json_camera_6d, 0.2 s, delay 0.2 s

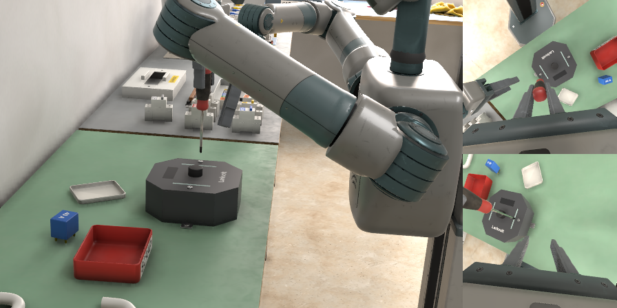R -16 -78 1764, -29 96 1, -11 -4 99, 58. L -60 -161 1612, -4 94 34, -50 28 -82, 29. Base. Camera 1512, 5 -94 -34
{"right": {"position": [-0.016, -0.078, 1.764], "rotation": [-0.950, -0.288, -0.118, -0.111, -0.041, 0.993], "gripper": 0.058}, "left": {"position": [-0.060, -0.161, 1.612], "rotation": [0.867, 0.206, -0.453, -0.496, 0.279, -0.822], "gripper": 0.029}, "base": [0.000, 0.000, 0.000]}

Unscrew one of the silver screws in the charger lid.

{"right": {"position": [-0.016, -0.078, 1.764], "rotation": [-0.950, -0.288, -0.118, -0.111, -0.041, 0.993], "gripper": 0.058}, "left": {"position": [-0.062, -0.140, 1.618], "rotation": [0.868, 0.206, -0.452, -0.495, 0.279, -0.823], "gripper": 0.000}, "base": [0.000, 0.000, 0.000]}
